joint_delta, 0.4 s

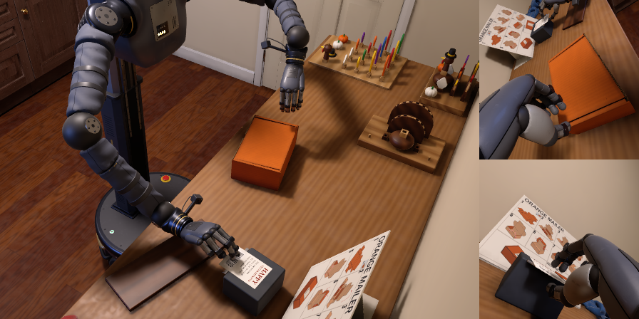R joints 56 56 -107 70 -65 -61 161, 648 -455 80, 86 -11 -50, 50 -6 87, 25, tips 15 27 124, 24 67 126, 6 67 125, -10 40 66, -21 39 59. L joints 62 48 -71 105 82 -55 -21, 513 114 152, 6 -1 -100, -33 94 -3, 19, tips 15 -30 124, 21 -64 125, 4 -64 125, -12 -64 121, -27 -67 110. Torso joints 799. Base. Camera 999 -1115 1118, -34 65 -68, 86 51 6

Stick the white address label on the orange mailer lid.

R499499500499500500500490t500505500i500494500m500495500r500500500l500500500 L500500500500500500500501t500500500i500500500m500500500r500500500l500500500 B500500500
